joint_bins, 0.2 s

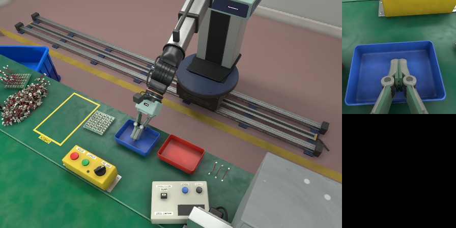R joints -9 83 157 142 -18 -31 -158, 975 113 24, 80 -3 -60, -4 -100 0, 0. Torso joints 517. Camera 1376 473 786, -55 -31 -78, -49 87 0

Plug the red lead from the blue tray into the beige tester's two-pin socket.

129 128 128 128 129 128 127 0 128
